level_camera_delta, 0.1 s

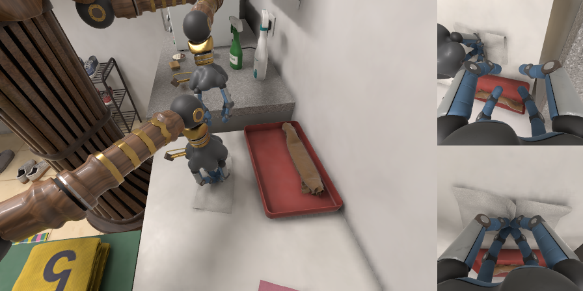R -37 576 388, 19 98 -1, 63 -12 77, 6, tips 0 -14 176, 12 1 176, 0 12 175, -10 -1 174. L -32 460 564, 14 94 -31, -75 31 59, 59, tips 0 40 178, 40 0 179, 0 -39 179, -39 0 179. Base. Camera 1419, -4 74 68, 100 5 0

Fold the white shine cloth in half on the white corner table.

R503501500500500500514t500491502i510499503m500511503r487501504 L500500500500500500501t500500500i500500499m500500500r500500500 B500500500
